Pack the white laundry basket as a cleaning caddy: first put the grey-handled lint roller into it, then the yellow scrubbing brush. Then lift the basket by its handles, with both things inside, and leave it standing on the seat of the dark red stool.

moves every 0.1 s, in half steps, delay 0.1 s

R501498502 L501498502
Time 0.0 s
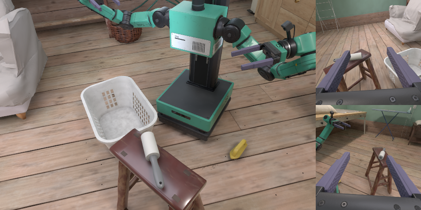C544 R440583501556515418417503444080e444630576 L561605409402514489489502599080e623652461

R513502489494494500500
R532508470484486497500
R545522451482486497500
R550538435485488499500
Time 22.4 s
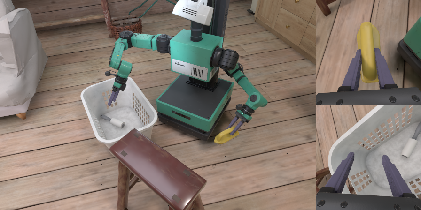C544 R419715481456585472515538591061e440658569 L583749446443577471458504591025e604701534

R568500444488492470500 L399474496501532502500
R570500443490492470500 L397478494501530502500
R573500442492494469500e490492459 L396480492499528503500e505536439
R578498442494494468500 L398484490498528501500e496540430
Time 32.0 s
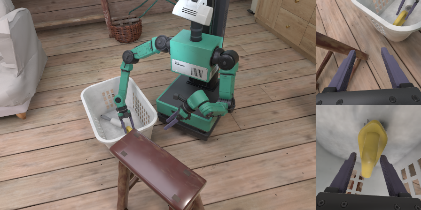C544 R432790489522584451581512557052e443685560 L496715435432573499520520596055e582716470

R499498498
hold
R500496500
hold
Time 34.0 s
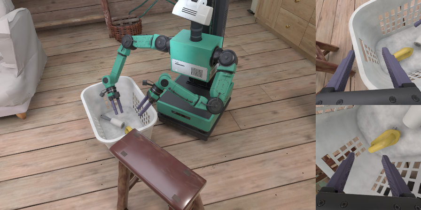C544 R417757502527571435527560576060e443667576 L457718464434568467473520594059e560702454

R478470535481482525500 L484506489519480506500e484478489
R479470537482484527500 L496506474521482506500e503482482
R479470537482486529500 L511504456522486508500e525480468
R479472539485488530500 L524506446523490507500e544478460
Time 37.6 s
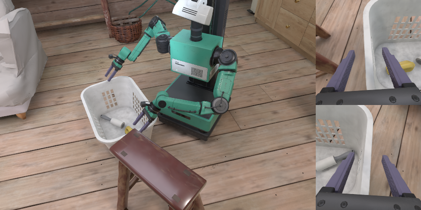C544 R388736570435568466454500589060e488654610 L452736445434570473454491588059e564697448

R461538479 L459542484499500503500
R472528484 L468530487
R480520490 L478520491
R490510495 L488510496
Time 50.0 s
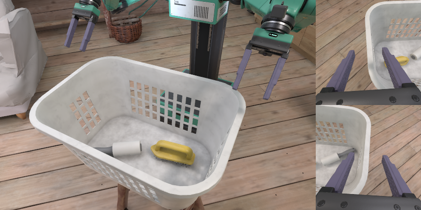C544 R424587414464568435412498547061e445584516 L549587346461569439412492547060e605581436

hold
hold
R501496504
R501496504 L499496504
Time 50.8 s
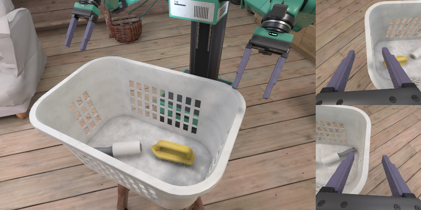C544 R424587414465568436412498547061e445584517 L549587346460569439412491547060e605581436

hold
hold
hold
hold
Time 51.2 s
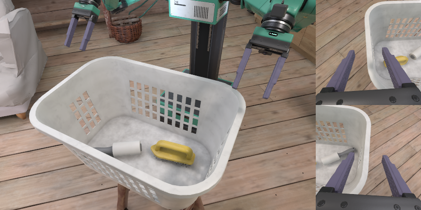C544 R424587414465568436412498547061e445584517 L549587346460569439412491547060e605581436

hold
hold
hold
hold
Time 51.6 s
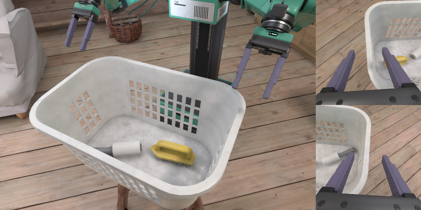C544 R424587414465568436412498547061e445584517 L549587346460569439412491548060e605581436

hold
hold
hold
hold
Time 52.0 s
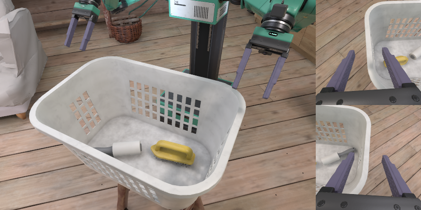C544 R424587414465568436412498547061e445584517 L549587346460569439412491548060e605581436

done
